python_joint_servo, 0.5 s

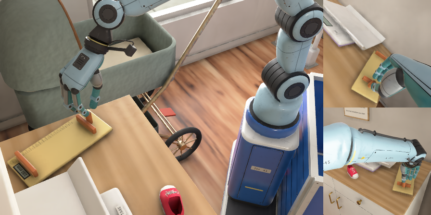R joints -30 5 19 87 30 40 -50, 791 406 86, 0 1 -100, 47 88 0, 13, tips 18 41 147, 25 71 150, 4 72 150, -15 67 145, -33 69 130. Camera 421 997 761, 19 -68 -71, -96 -27 0
arm.servo_j([-0.522, 0.080, 0.339, 1.515, 0.522, 0.707, -0.870])
arm.gripper.move(0.013)
arm.move_thumb(0.018, 0.041, 0.147)
arm.move_index(0.025, 0.071, 0.150)
arm.move_middle(0.004, 0.072, 0.150)
arm.move_ring(-0.015, 0.067, 0.145)
arm.move_little(-0.033, 0.069, 0.130)

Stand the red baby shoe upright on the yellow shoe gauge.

arm.servo_j([-0.688, -0.006, 0.279, 1.563, 0.309, 0.700, -0.349])
arm.gripper.move(0.050)
arm.move_thumb(0.018, 0.020, 0.148)
arm.move_index(0.025, 0.091, 0.149)
arm.move_middle(0.004, 0.091, 0.149)
arm.move_ring(-0.015, 0.087, 0.144)
arm.move_little(-0.032, 0.092, 0.130)
